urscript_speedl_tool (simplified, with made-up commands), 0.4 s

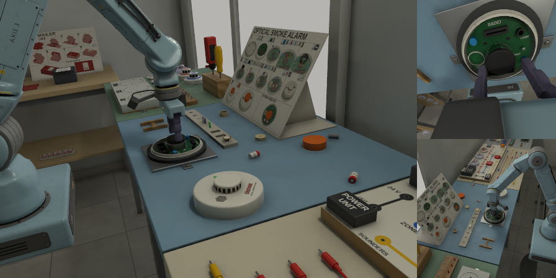R -127 322 874, -1 100 -1, 34 0 -94, 55. Base. Camera 384, -4 38 92, 100 9 0

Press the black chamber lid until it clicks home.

speedl(in_tool([-0.001, 0.068, 0.003, 0.01, 0.02, 0.04]), a=5)
rq_move(59)
set_base([0.000, 0.000, 0.000])
